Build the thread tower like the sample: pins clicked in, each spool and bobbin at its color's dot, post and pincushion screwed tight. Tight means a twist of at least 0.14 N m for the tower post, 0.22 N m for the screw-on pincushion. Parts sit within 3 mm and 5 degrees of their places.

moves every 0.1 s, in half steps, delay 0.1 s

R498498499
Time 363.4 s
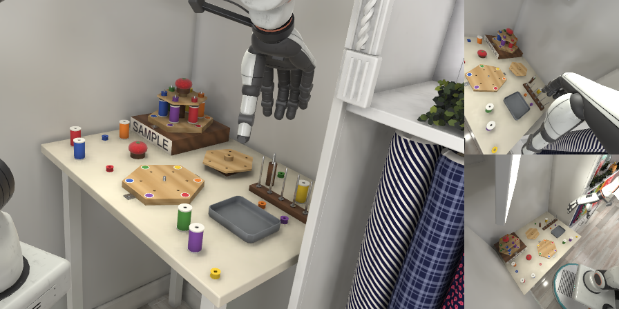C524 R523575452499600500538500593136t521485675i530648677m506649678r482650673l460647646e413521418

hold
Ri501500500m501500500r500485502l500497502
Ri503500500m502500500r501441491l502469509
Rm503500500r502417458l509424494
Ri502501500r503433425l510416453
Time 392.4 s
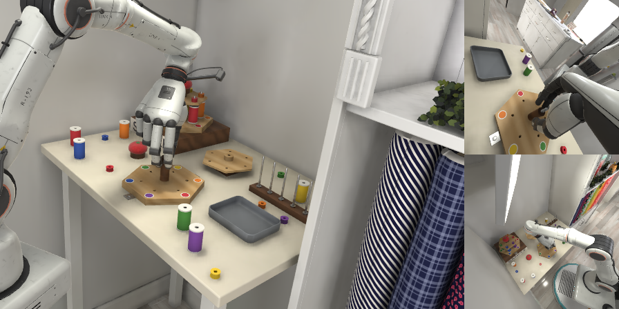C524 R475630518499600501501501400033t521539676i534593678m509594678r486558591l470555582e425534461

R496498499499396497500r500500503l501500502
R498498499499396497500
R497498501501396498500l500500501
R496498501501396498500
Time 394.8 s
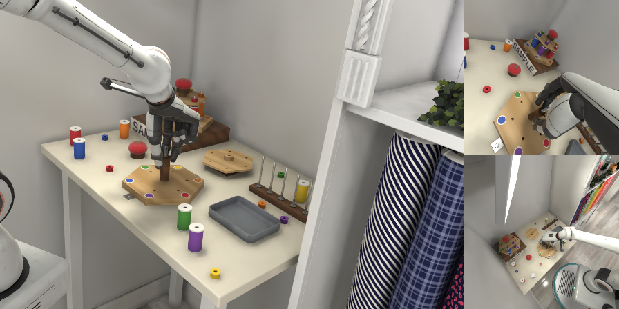C524 R473629517501600500527500596033t521539676i534593678m509594678r486557594l470555585e402520418

R501500498499460502500
R501500498499450502500
R501500498499440502500
R501500498499434502500
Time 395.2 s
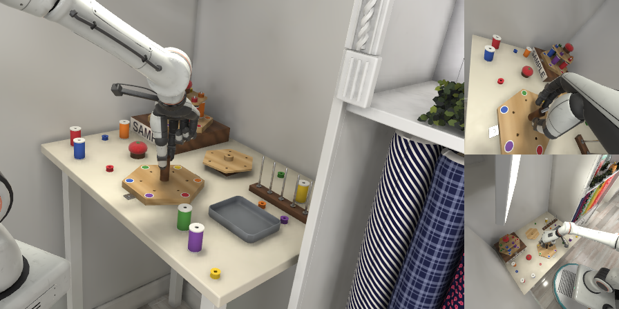C524 R473629517501600500496500600033t521539676i534593678m509594678r486557594l470555585e406520422

R501500496499422502500
R501500496499410502500
R503500497497402501500
R505500497497400501500
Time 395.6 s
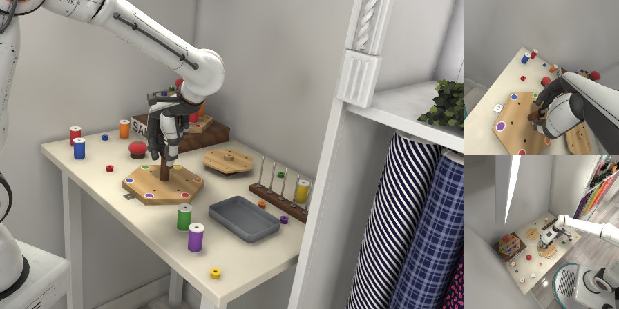C524 R473629517502600501431500573033t521539676i534593678m509594678r486557594l470555585e424524435

R503500499497414503500
R503502499495432503500
R501502498495462503500
hold
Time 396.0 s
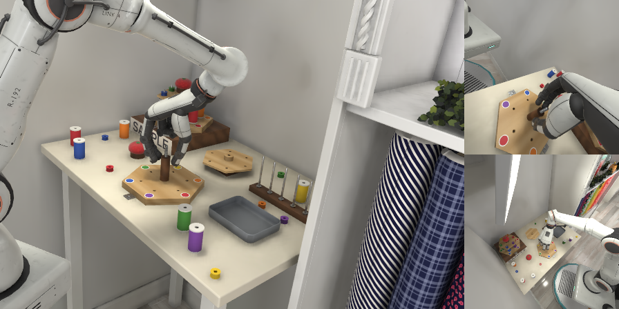C524 R474629517500600501405500531033t521539676i534593678m509594678r486557594l470555585e433530445

hold
R499498496498500499500
hold
Rt500501501i499499501m500497500
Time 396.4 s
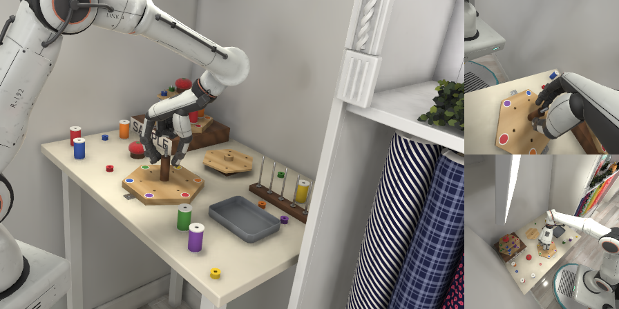C524 R474629516500600500405500530033t521539676i534593678m509594678r486557594l470555585e434530446

Rt500504501i499497501m500495500
Ri500495500m500495500
Rt500506500i500493500m500495500
Rt500506500i500494500m500495500
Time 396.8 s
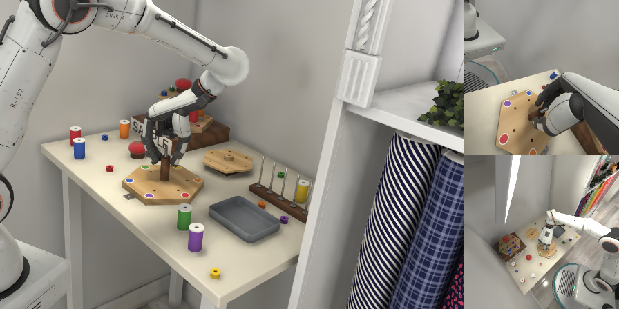C524 R474629516500600500405500530025t521543677i534589678m509588678r486557594l470555585e434530446

Rt500506500i500494500m500495500
Rt500501500i500494500m500499500
Rt500500499i500494499
hold
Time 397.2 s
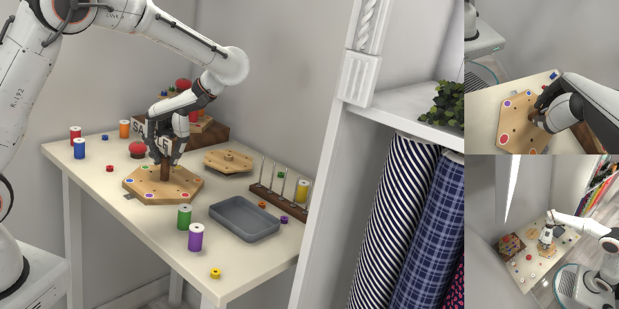C524 R474629516500600500405500530017t521546678i534582679m509586679r486557594l470555585e434530446

Rt501515496i499495498m500493497r500500498l500501499
Rt502524493i498492497m500489496r500500496l501500496
Rt502525493i498491497m500489496r500500496l501501496
R498498499500502500500r500500496l501501496
R498498499500512500500m499488495r500500496l501501496
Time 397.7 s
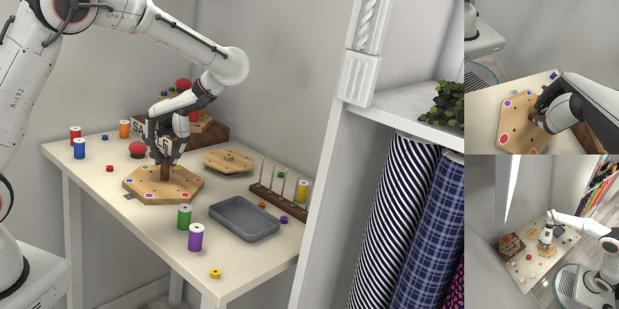C524 R474629516500600500405500531013t521548677i534580678m509585678r486557590l470556581e434530446

R496500499500530500500t502525492i498489496m499487494r500500496
R496500499501562498500t503528490i497488495m499486493r499501496l500501497
R494500500503592499500t503531489i497487495m499485493r499501496l500501497
R494500500503604499500t503531488m499485493r500501496l500501497
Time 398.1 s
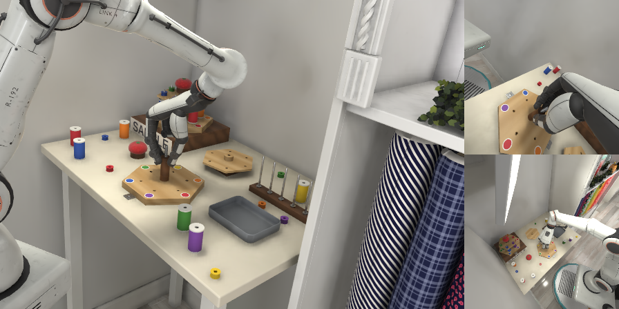C524 R474630516500600499421501561013t522548677i534580678m509585678r486558585l470557576e426526438

R496500501503602499500r500501496l500501497
R496500501503592499500
R496500499503580497500r499502498l500501498
R496500499503572497500
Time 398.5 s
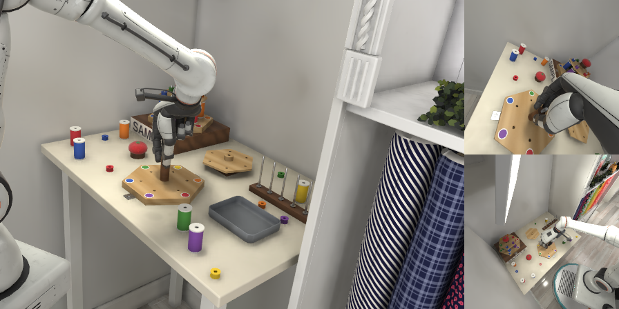C524 R474629517499600499474501596012t521549677i534580678m508585678r486559581l469559573e414521428

R497500501503558497500
R497500501501546498500
R498500499501538498500
R498500499501536498500
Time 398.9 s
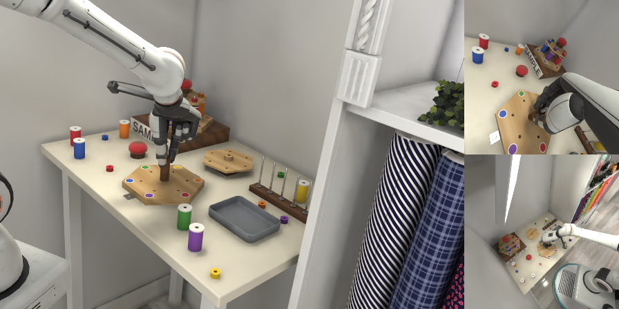C524 R473629517499600500519500598012t521549677i534580678m508585678r485560580l469559572e404520420

R498500499499536497500
R497500501499536497500
R497500501501534498500
R498500499500530500500
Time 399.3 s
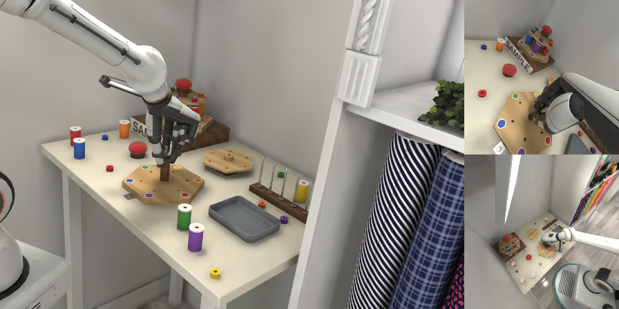C524 R473629517500600500549500587012t521549676i534580678m508585678r485560580l469559572e399520415

R499500502500530500500
R497500501500530500500
R497500501498530499500
R497500501498530499500
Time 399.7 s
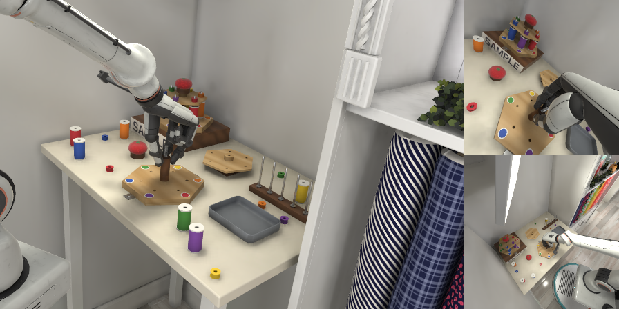C524 R473629517499600500565500576012t521549676i534580678m508585678r485560580l469559572e399520414

R497500501498532499500
R497500501498538499500
R499500502498544499500
R500500500500546500500t504529490i497486495m500483493r500501499
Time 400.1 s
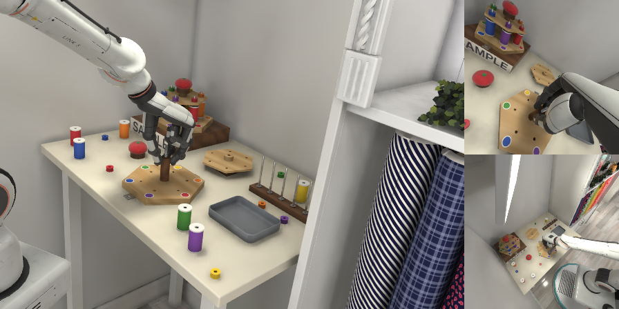C524 R473629518499600500583500556012t521550676i534580678m508586678r485560580l469559572e400520414

R500500500500548500500
R502500501498562499500
R502500501497582501500
R504500501497596501500
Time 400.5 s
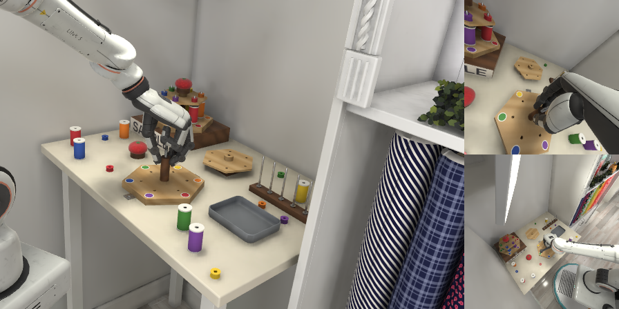C524 R474629518500600501598500520012t521549677i535580678m509586678r486561579l469559572e403520420

R504500501496600501500
R504500499496602501500
R504498499497604501500
R505498497497606501500
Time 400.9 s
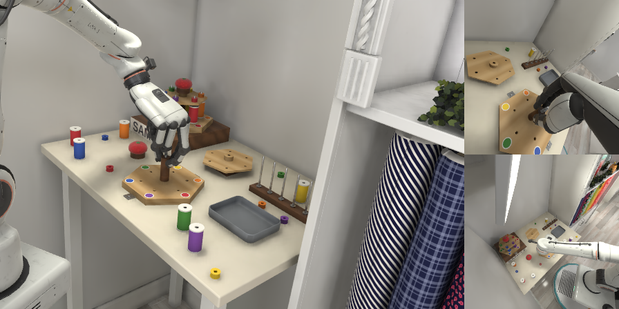C524 R474630518500600501585500448012t521549677i535579678m509585678r486561579l469559572e410523440

R503498497497606501500
R503498497499608502500t504530488
R504498495499606502500
R502498494499608502500
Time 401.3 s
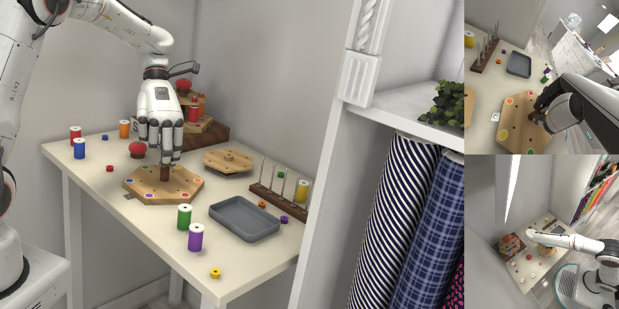C524 R475630518501600500511500401012t521549677i535579678m509585678r486561579l469559572e424534461

R502498494501610503500
R500498494501606503500
R499498496502604501500
R499498496502598501500
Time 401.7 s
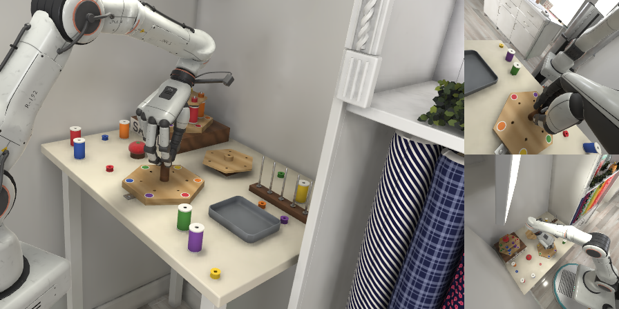C524 R475630517501600499436500423012t521549677i535579678m509585678r486561579l469559572e435539463

R497498495504584501500
R497498497504560501500
R499496497502530501500
hold
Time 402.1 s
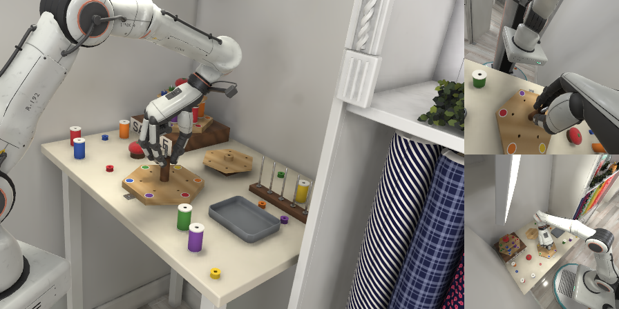C524 R475630517500600499405500468012t521549677i535579678m509585678r486561579l469559572e438537458

R499498497502500501500
hold
Rt503519495i497492497m499490496
Rt500503499i500499499m500498499
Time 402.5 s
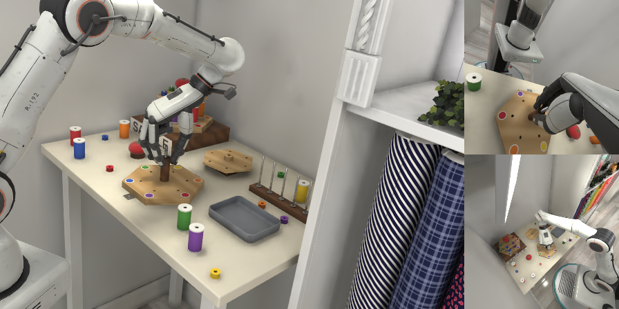C524 R475630517500600500405500469012t521549677i535579678m509585678r486561579l469559572e438537457

R498498499500498500500t500499500i500501500m500501500
R498498499500494500500t500499500i500501500m500502500
R500498500500482500500t500499500i500502500m500502500
R500498500500460500500t500498500i500502500m500502500
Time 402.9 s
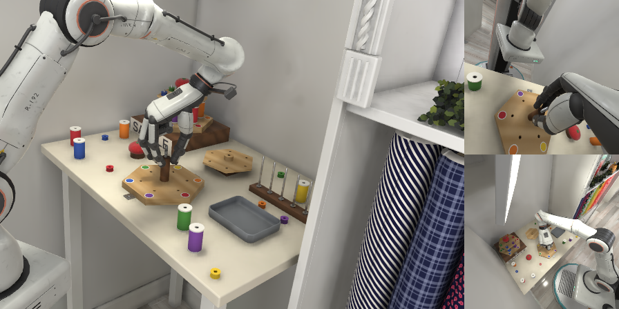C524 R474630517500600500406500467017t522546677i535581678m509587679r486561579l469559572e438537458

R500498500500438500500t500493500i500510500m500506500r500498503l501498503
R500498500500414500500t500492500i499513500m500507500r500499505l500498504
R500498500499402497500t500496500i499509500m500504500r500496507l501497508
R499498502499396497500r500498508l500499506
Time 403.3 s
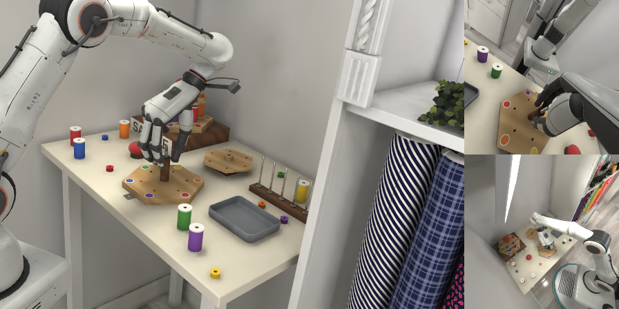C524 R475630517499600501429500429031t521540677i534591678m509593678r486559582l469558574e435539462

R499498502496396499500r500500506l501499503
R499498502496394499500i500499500r500501505l501500502
R499498502499394497500r500500503l501500502
R498498499501394498500r500500503l500500502
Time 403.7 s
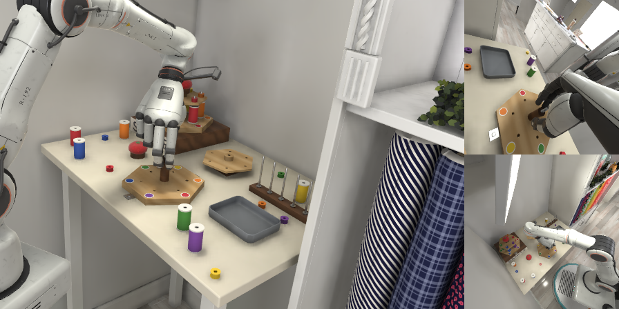C524 R475630518499600500500500400034t521539677i534594678m509594678r486558591l469556580e425535462

R496498499501396498500r500500502l500500503
R496498501499396497500
R496498501501396498500
R496498499501394498500
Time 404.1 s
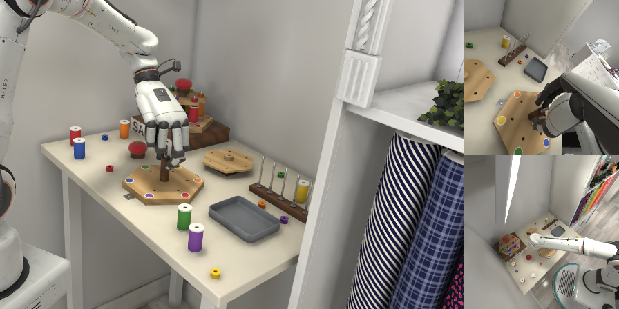C524 R474630518499600499578500437033t521539677i534593678m509594678r486558594l469556584e411524443

R495496496503396499500
R494498498503400499500
R495498496503406499500
R497498497504424499500
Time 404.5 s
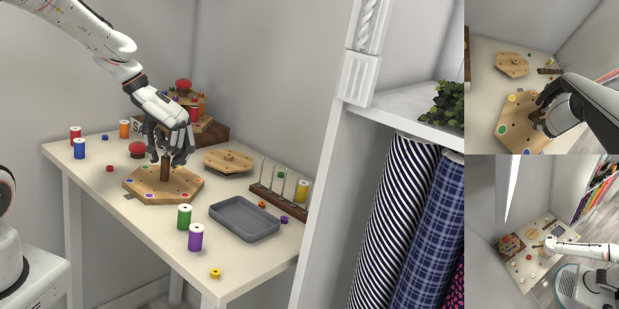C524 R474630518499600498600501501033t521539677i534593678m509594678r486558594l469556584e406520427

R497496497504440499500
R497498497503446499500
R499498497503452499500
R501496498504460499500
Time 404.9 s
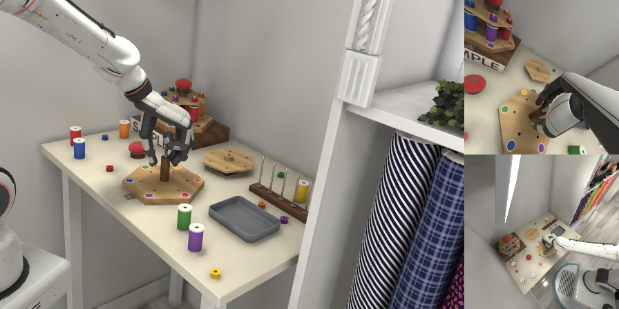C524 R473630518500600498587501549033t521539677i534593678m509594678r486558594l469556584e401520416

R503496497503466499500
R503496497502470501500
R501498498502470501500
R501498498502470501500
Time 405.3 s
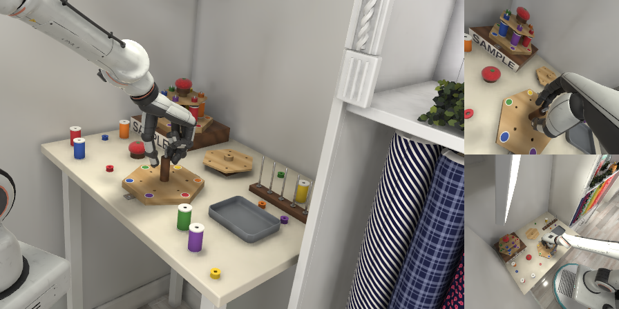C524 R473630517500600499570501571033t521539677i534593678m509594678r486558594l469556584e399520414

R501500498500470500500
R503500499500470500500
R501500498502470501500
R501498496502468501500
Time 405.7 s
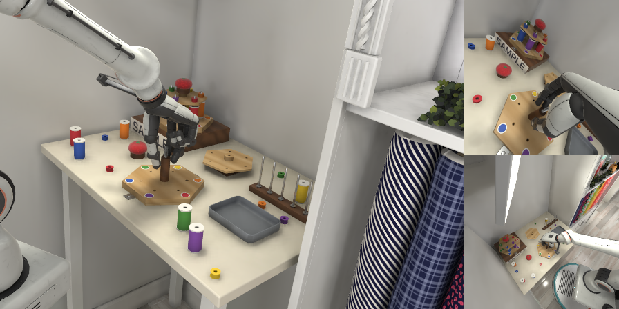C524 R473630517500600499549501587033t521539677i534593678m509594678r486558594l469556584e400520416

R501498496500466500500
R501500498499466502500
R500500500499466502500
R501498498500460500500
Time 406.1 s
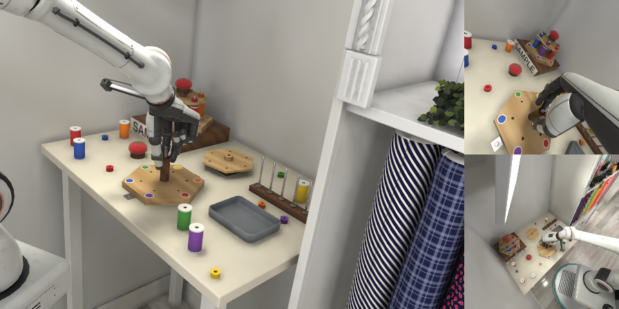C524 R473630517500600499525500597033t521539677i534593678m509594678r486558594l469556584e403520419

R501500498500450500500
R501500498499442502500
R501500496499434502500
R501500496499422502500
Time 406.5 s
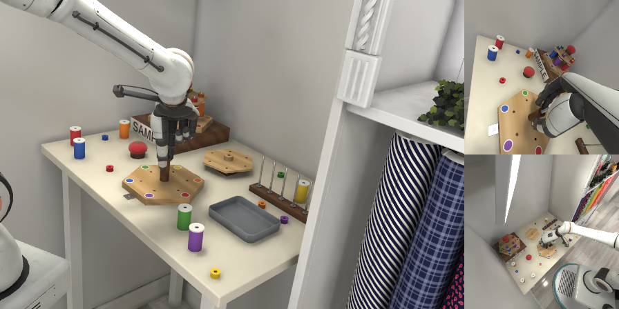C524 R473630517501600500486500599033t521539677i534593678m509594678r486558594l469556584e411521426

R503500497499410502500
R503500497497402501500
R503500497497400503500
R503502497495412503500
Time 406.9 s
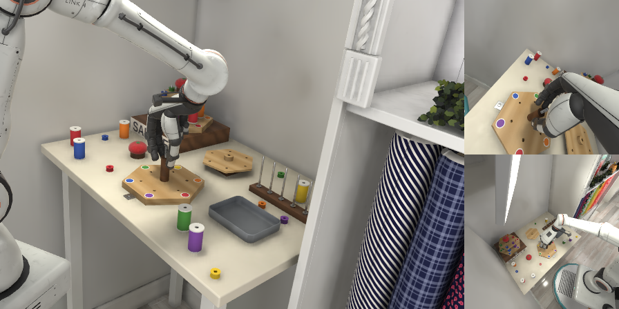C524 R473629517502600501433500574033t521539677i534593678m509594678r486558594l469556584e423524435

R503502499495430503500
R501500498496460501500
hold
R499500496497498501500
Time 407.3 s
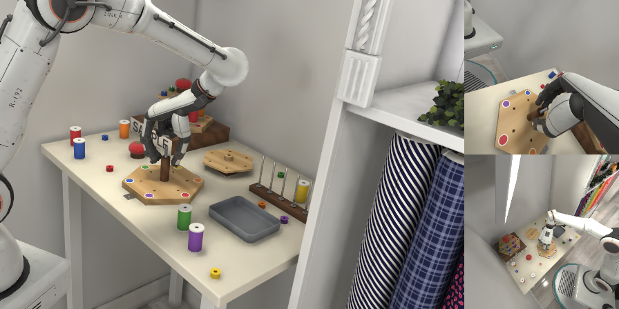C524 R474630517501600501405500531033t521539677i534593678m509594678r486558594l469556584e433530446

hold
hold
hold
hold
hold
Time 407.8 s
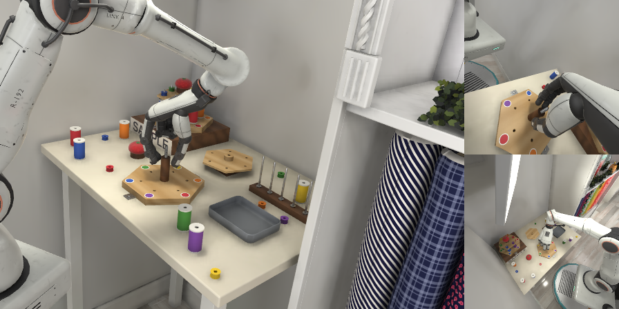C524 R474630516500600500405500531033t521539677i534593678m509594678r486558594l469556584e434530446

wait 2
Rt500506500i500495500m500494500
hold
Rt500506500i500495500m500494500
Rt500506499i500495500m500494499
Rt500501499i500495500m500494499
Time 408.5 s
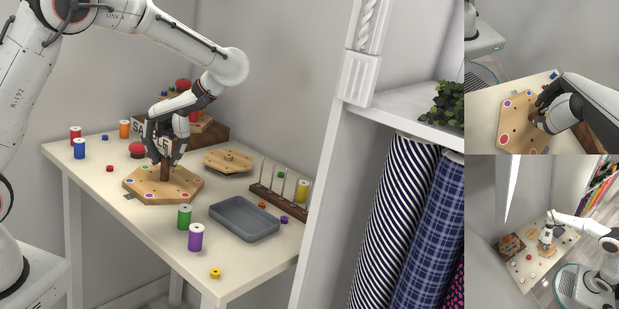C524 R474630516500600500405500531021t522545677i534588678m509587679r486558594l469556584e434530446

Ri500494500m500499500
Ri500494500
R499498497i500494500
Ri500499499m500498499
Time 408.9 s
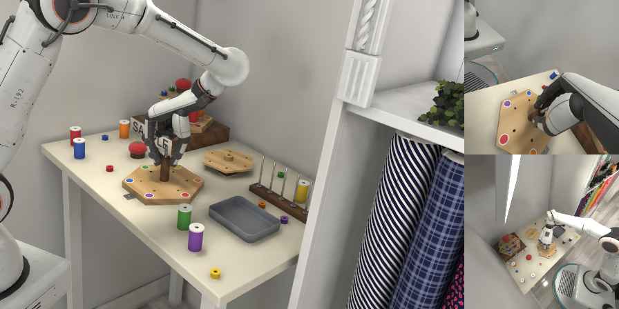C524 R474630516500600500405500531017t521545676i534580679m509586679r486558594l469556584e434530446

Rt501511497i499496498m499493497r500500498l501500499
Rt502522493i497491496m499488495r500500496l501501496
Rt503529490i497487495m499485493r500500496
R498498499500506500500i497487495r500500496l501501496
R498498499500518500500r500500496l501501497
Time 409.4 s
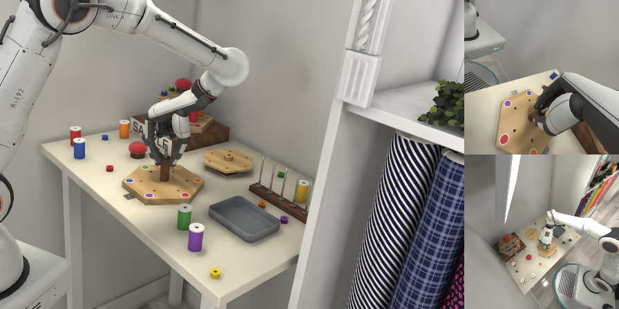C524 R474630516500600500405500530013t522547676i533579678m509584678r486558590l470557581e434530446

R496498499501542498500r500500496l500501497
R496498499501576498500r500501496l500501497
R496498499503598499500
R496498499503604499500r500501496l500501497
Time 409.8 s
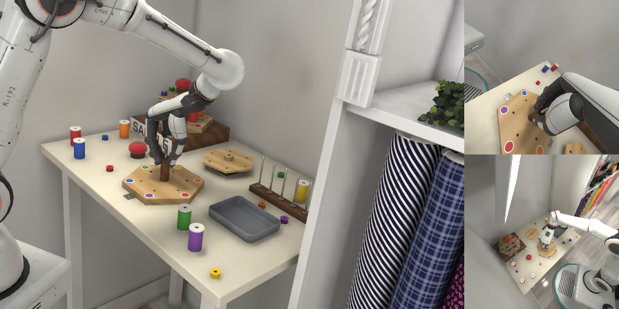C524 R474630516500600499420501559013t522547676i533579677m509584678r486558585l470558577e429527440

R496500499503600499500
R496500499503588497500t502527490r499501497l500501497
R497500497503576497500
R497500497501566496500r499502498
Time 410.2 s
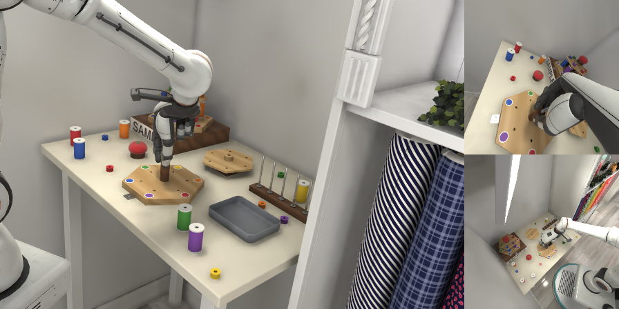C524 R473630517499600499487501599013t521548676i533579677m509584678r486559581l469559573e409520424

R497500497501552498500
R497500497501542498500
R499500497501538498500
R499500497499536497500
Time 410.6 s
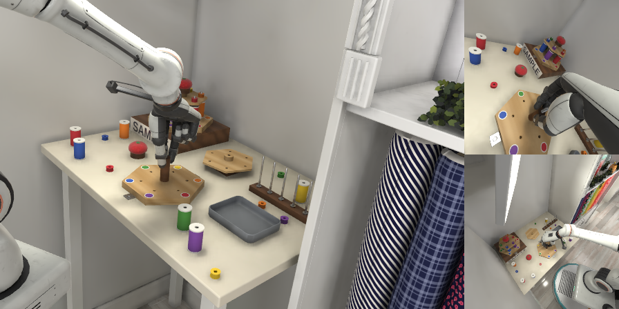C524 R473630517499600500525500597012t521548675i533579678m509585678r485560580l469560572e402520418

R497500497499536497500
R497500497499536497500
R499500497500532500500
R499500497500530500500
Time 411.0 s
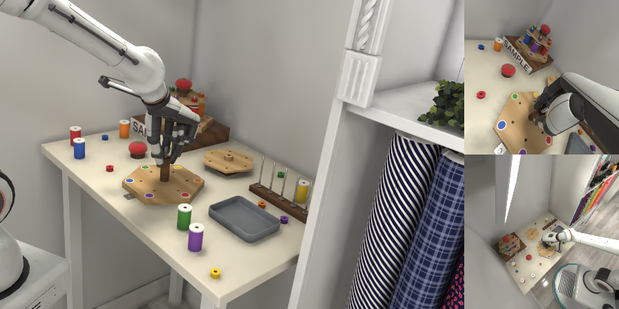C524 R473630517500600500551500586012t521549675i534579678m509585678r485560580l469560572e399520415

R496500499498530499500
R496500499498530499500
R496500499498530499500
R497500497498530499500
